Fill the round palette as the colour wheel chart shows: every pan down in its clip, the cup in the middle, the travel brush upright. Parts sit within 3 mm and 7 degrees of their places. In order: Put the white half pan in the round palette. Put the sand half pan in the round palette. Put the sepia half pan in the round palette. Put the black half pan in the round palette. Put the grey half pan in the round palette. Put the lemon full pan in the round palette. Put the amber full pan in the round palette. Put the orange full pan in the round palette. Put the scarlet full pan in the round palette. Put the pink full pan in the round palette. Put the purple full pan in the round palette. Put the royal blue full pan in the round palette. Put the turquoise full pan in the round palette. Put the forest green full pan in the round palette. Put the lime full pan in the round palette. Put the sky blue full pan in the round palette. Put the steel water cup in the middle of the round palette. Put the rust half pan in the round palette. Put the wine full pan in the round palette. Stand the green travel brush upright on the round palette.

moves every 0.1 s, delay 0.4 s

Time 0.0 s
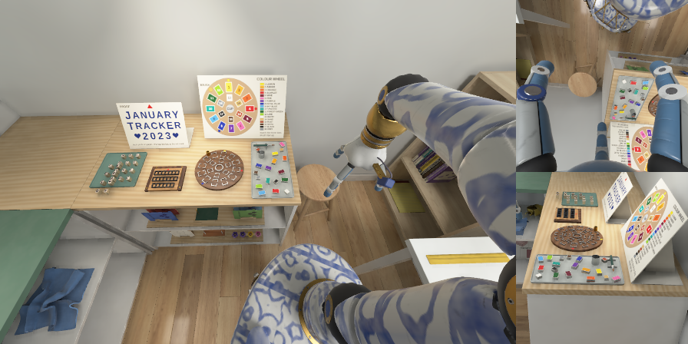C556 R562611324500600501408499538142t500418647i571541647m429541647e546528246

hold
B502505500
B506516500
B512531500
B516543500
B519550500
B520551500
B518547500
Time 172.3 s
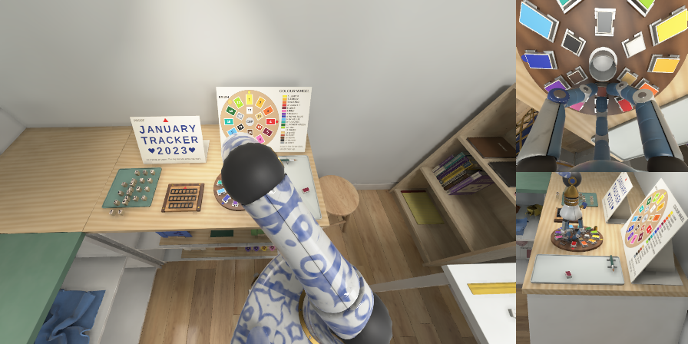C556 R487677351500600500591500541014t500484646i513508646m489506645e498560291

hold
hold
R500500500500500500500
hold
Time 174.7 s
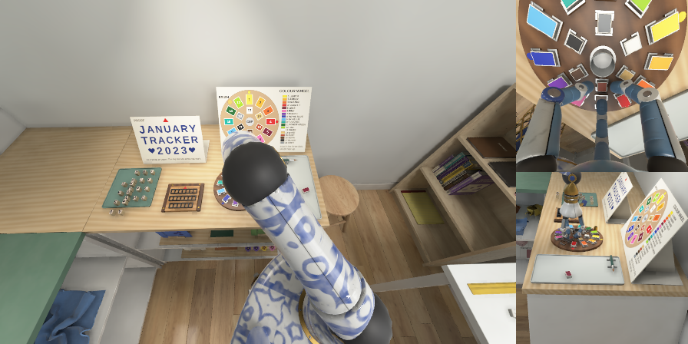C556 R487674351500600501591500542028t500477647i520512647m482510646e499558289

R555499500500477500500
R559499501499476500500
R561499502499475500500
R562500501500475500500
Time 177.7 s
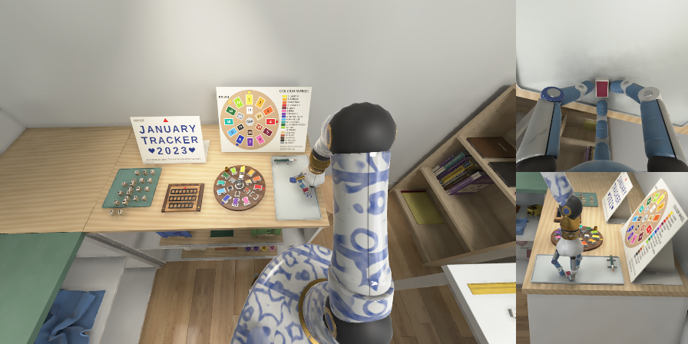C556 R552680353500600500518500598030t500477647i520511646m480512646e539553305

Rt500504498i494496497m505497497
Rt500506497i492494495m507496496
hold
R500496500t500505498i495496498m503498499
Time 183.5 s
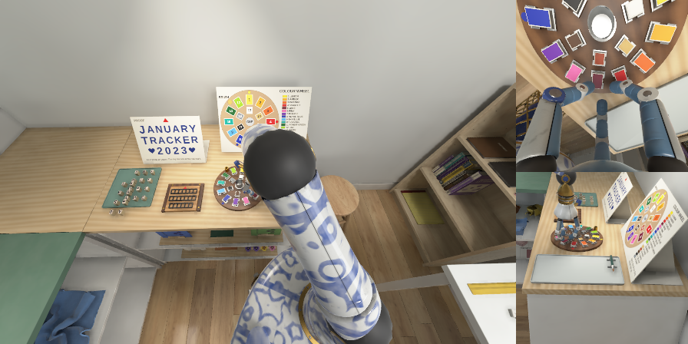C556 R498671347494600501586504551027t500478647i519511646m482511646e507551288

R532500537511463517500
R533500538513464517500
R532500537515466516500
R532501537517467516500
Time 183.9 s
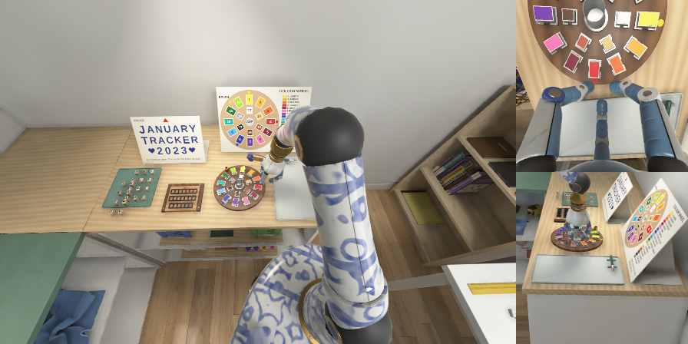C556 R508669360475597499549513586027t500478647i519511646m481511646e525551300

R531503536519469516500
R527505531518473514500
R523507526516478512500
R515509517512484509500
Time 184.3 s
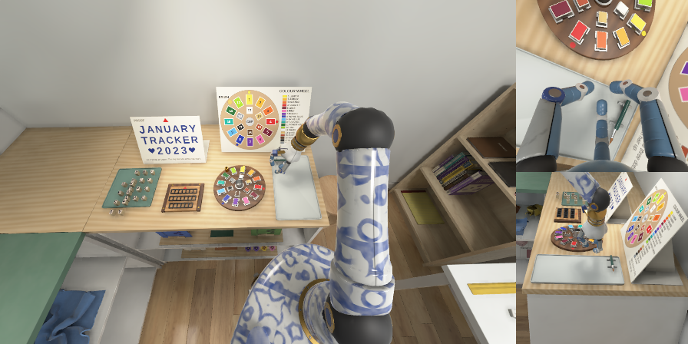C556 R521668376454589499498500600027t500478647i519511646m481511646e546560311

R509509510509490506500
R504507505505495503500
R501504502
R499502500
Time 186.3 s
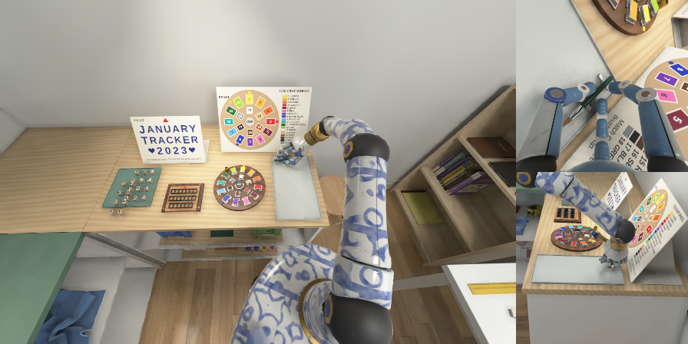C556 R528677393436577498459468585023t500480646i517510646m484509646e564588324

Rt500498501
R500500500i501501500
hold
Rt500503500i497498500m503498500
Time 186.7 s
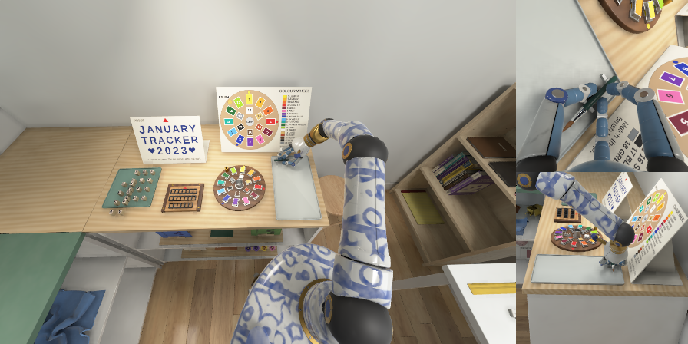C556 R528679393436577498459468585017t500483646i514508645m487508645e564589324

Rt500505500i496498500m505497500
Rt500505500i496498500
Rt500505500i495497500m505497500
Rt500505500i499500500m505497500
Rt500501499i498499499m501499499
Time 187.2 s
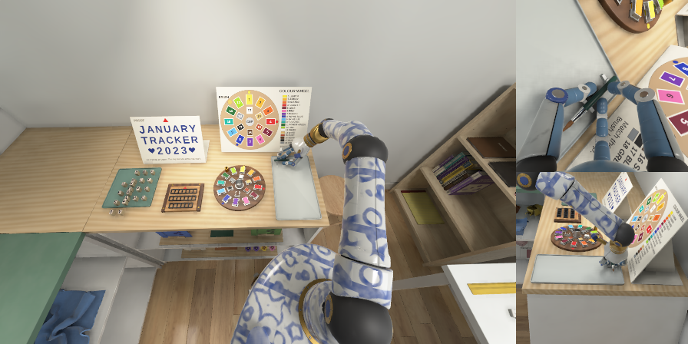C556 R528679393436577498459468585019t500483647i515509647m485509647e564589324

Rt500504497i493496496m506496496
Rt500507496i490494495m509494494
Rt500508496i489494494m510494494
R500498500t500508496i489494494m510493494
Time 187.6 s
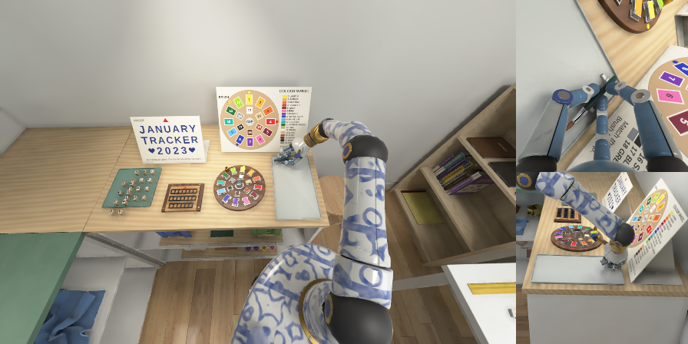C556 R528679393436577498459468585012t500487647i513508648m489507648e564589324

R500496500500500500500t500509496i488494494m510492494
R500492499t500510495i489494494m511491493
R500488499t500509496i494496497m509491494
R499483500t500507497i498499499m507492495
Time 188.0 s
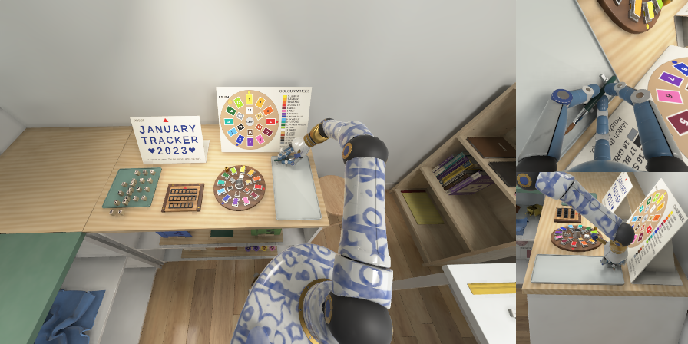C556 R528679393436577498459468585009t500487646i512507646m491507646e564589324

R497479500501499500500m507491495
R493470498505495498500i499500500
R487463497510489495500m506490495e486467489
R474468494516483492500
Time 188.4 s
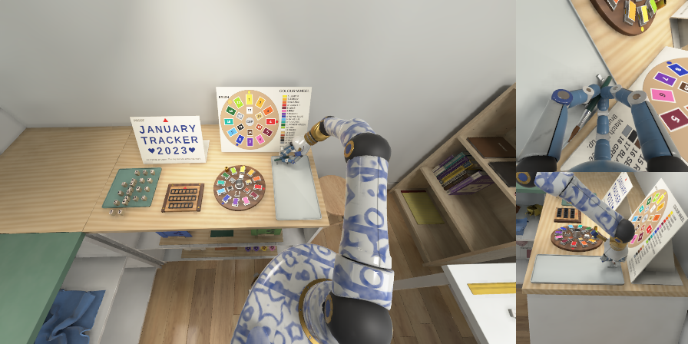C556 R528675393436577499459468585004t500488646i506503643m491507646e564587323

R463480491520478489500
R454490488522476485500
R449496486522475482500t500509496i498499499m507489494
R446498485522476480500t500510495i497498498m509488493
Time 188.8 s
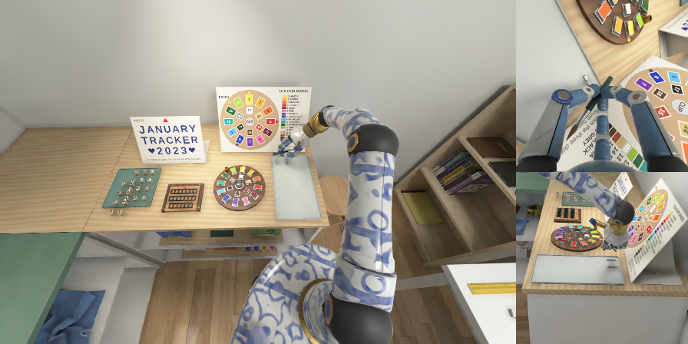C556 R524662392439580500449461577004t500488646i506503644m491507646e561577320

R446499486521477478500t500511494i496497497m510487492
R446499486521479475500
R445499486521481473500
R445499485520484471500i497499499
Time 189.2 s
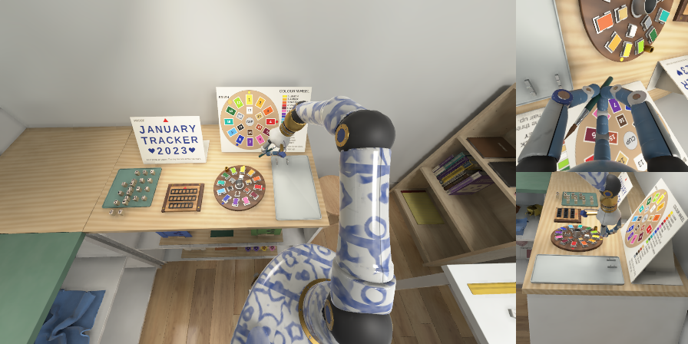C556 R505659387457590509419457540004t500488646i506503644m491506646e548563314

R446500486520486470500
R452500488518489472500e420518457
R461500490515492476500
R471501493511495482500t499511494i498499499m510486491
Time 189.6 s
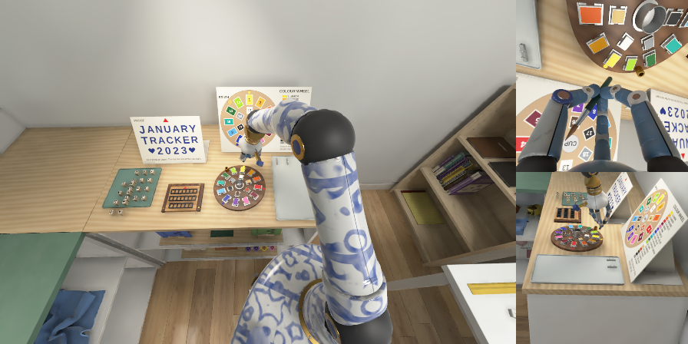C556 R483659382484595528402482504003t500488646i505502643m491506646e525555304

R480503496508498487500
R491505498t499509495i501500500m508488493
R497505499502500497500t499508496i502501501m507490494
R501504500t499508496i503502502
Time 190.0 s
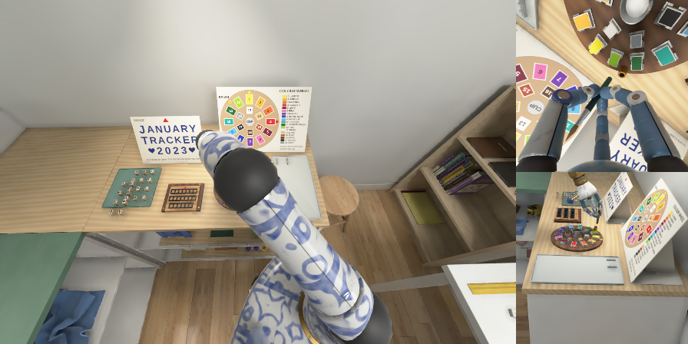C556 R465659377511587548403519488003t500488646i505503643m491506646e495560288

R500504500t499509495
R500503500t499509495
R500502500t499506497i502501501m504494497
R501502500
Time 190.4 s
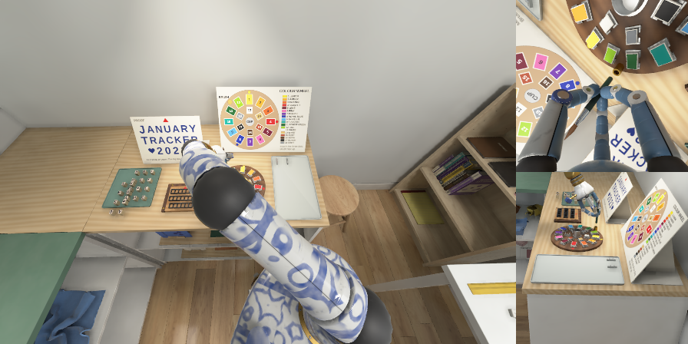C556 R462661376517583553405528488004t500488646i506503643m491506646e487566283

Ri498499499m505494497
hold
R500500500
Rt500505498i500501500m504493497
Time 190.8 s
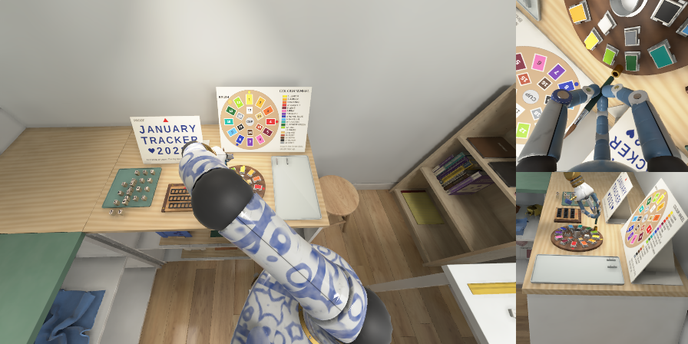C556 R462662376518583553405528488006t500488646i508504645m491507646e486567283

Rt500506497i499500499m505491496
Rt499507497i498499498m506491495
Rt500506497i499499499m505493496
R500500500t500505498i501500501m504493497
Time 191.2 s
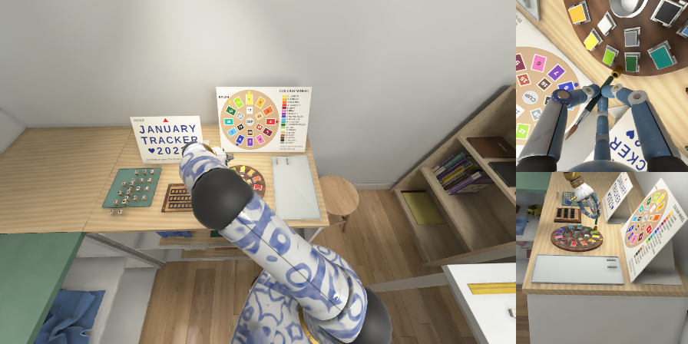C556 R462663376518583553405528488005t500488646i507504644m491507646e486567283

R499502499503500500500
R499504499505500500500
R499506498506500500500t500506497i499499499
R499506498506500501500
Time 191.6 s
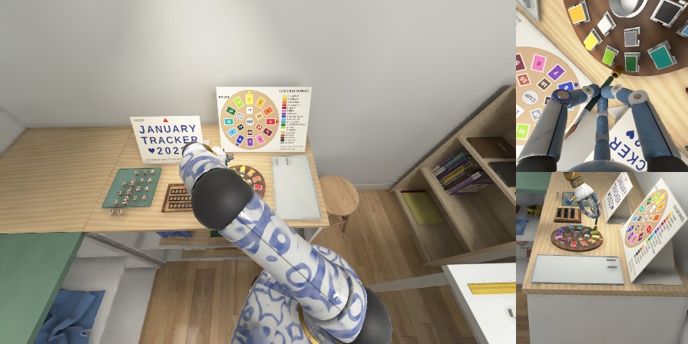C556 R462663376518583553405528488005t500488646i506504643m491506646e486567283

R499504499505500501500
R500503499
R500503499
R500502500
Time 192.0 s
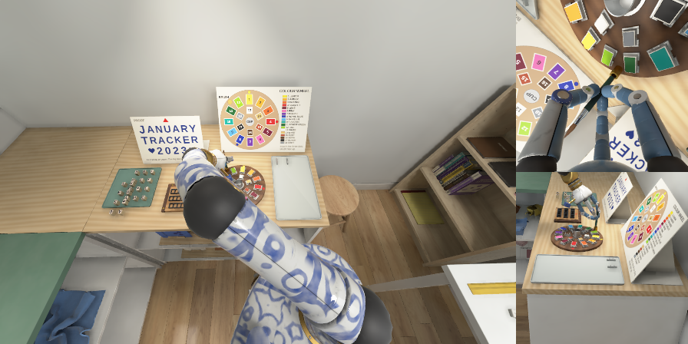C556 R461664376517579559405529490005t500487646i507504644m490506646e483569281

R500502500
R500503500
R500504500i501501501
R500505500
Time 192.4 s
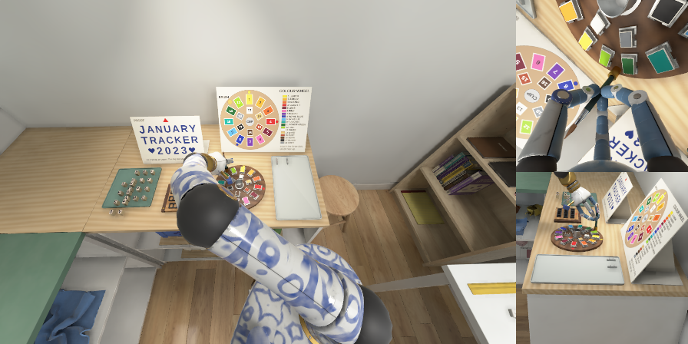C556 R461666376517577561404528491005t500488646i507503644m490506646e481570278

R500505500i499500500
R500505500
R500506500
R500506500i500501500
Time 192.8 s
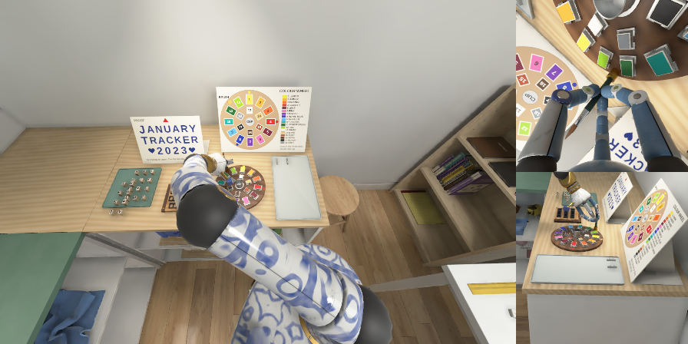C556 R461667376517577561405528491005t500488646i507504644m490507646e480571278

R500506500
hold
R501502500i499499499
hold
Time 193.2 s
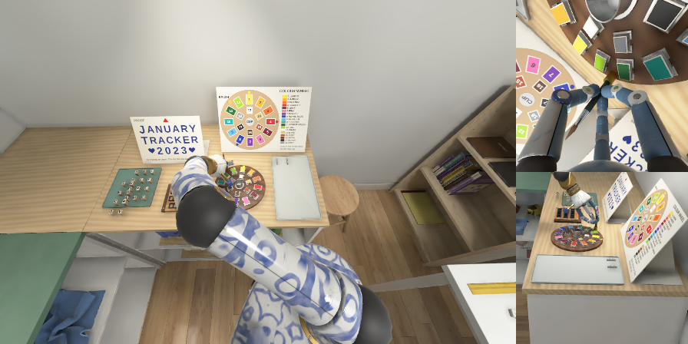C556 R461670376517577561404528491005t500488646i507504644m490507646e480573279

hold
Rt500505498i500500501
R500500500t500506497i499499499m505492496
Rt500507496i497499498m506491495
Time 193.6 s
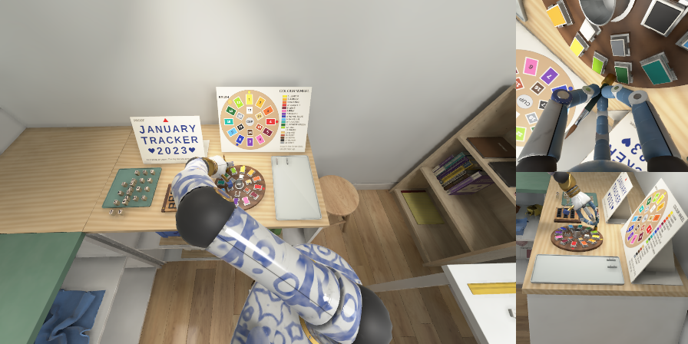C556 R461671376517577561404528491005t500488646i507504644m490507646e479574279

Ri496498498m507491495
Rt500506497i497499499m506493496
Rt500502500i499500500m502497499
Rt500499500i501500500m499500500
Rt500499500i502501500m499501500
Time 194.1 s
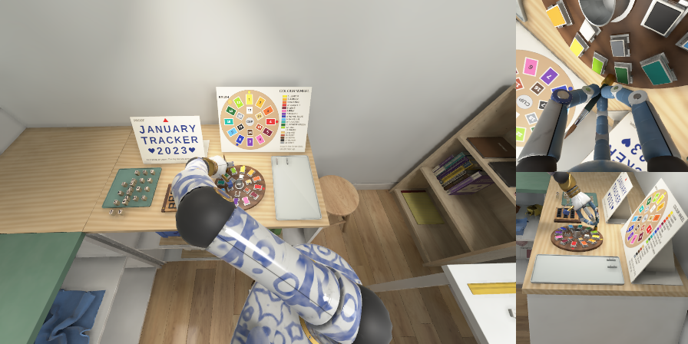C556 R461671376517577561404528491005t500488646i506504643m490506646e479574279

Rt500498500i503502501m498501500
R500499500t500498500m498501500
R500497500t500495500i505503501m494503500
R499495497t500490500i511506501m490505500
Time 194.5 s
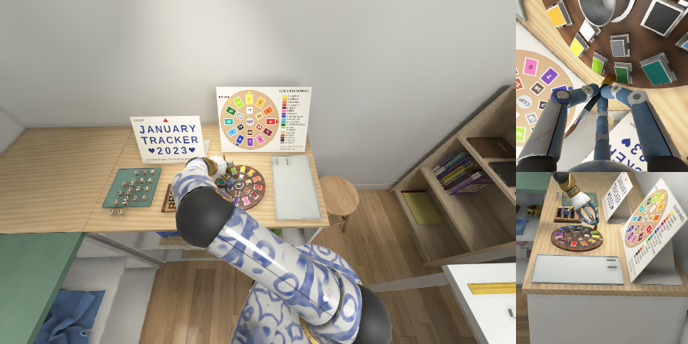C556 R461671376517577561404528491006t500486647i506504644m490507647e479574279

R498493492t500487500i515509502m487507500
R496489486i513507502m490505500
R494484480
R493476475t500498500i504502500
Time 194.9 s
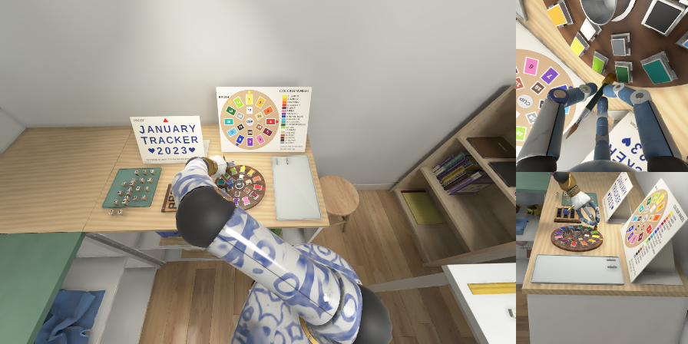C556 R461671376517577561404528491015t500482647i510506645m486509647e479574279

R492470471
R493466473i501501500
R494467478
R496475486
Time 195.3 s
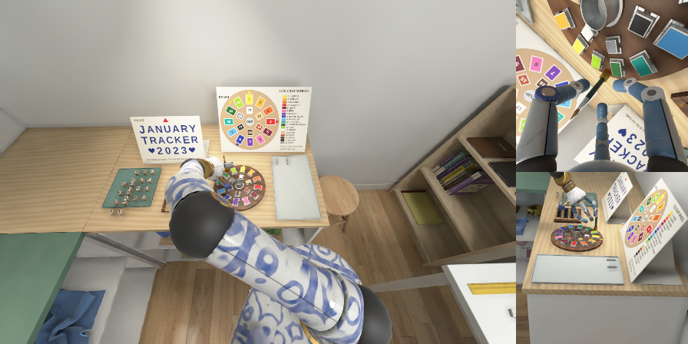C556 R459665369517577561404528491042t500471647i524514646m475515647e480569274

R497483492
R499492497
hold
R500500500
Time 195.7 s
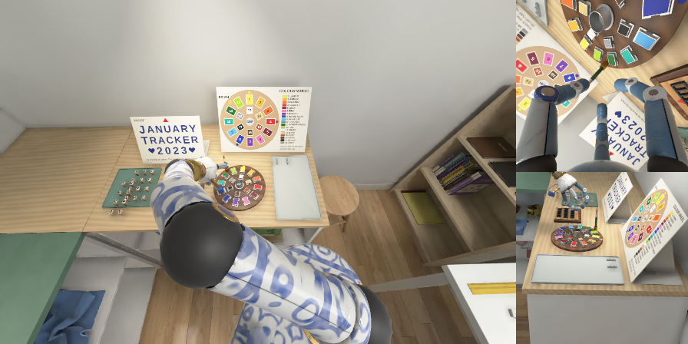C556 R456652359516577561404528490043t500470647i525515646m474515647e483559265

hold
hold
hold
hold
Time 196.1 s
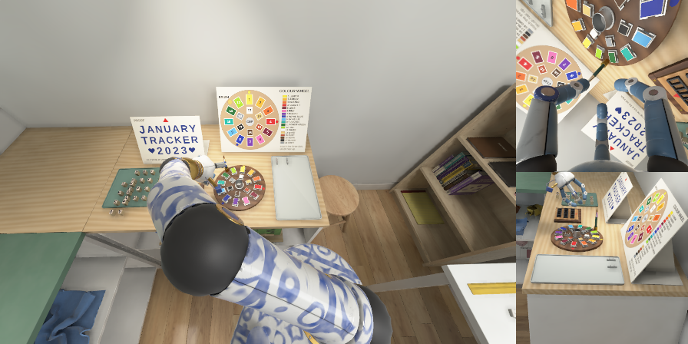C556 R456649357517577561404528491043t500470647i525515646m474515647e485557263

hold
hold
hold
hold
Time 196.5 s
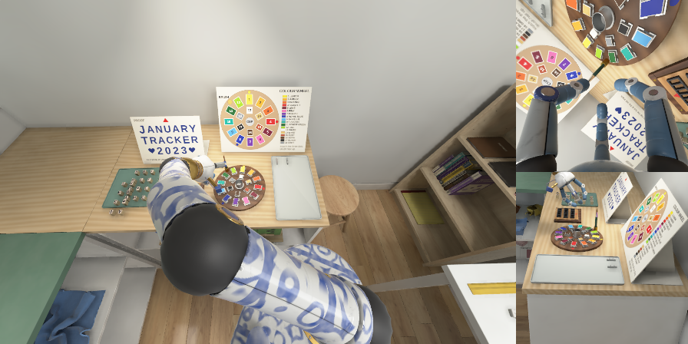C556 R456649357517577561404528491043t500470647i525515646m474515647e485557263

hold
hold
hold
hold
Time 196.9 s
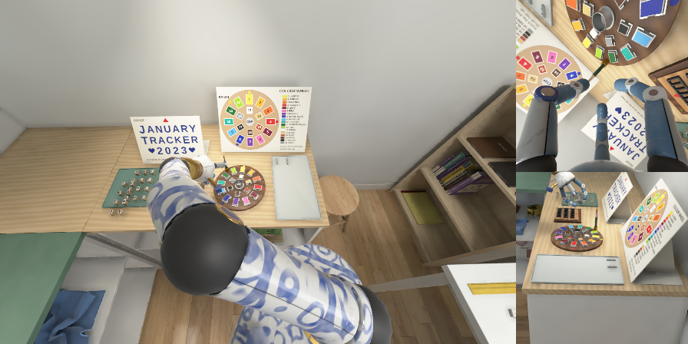C556 R456649357517577561404528491043t500470647i525515646m474515647e485557263

done
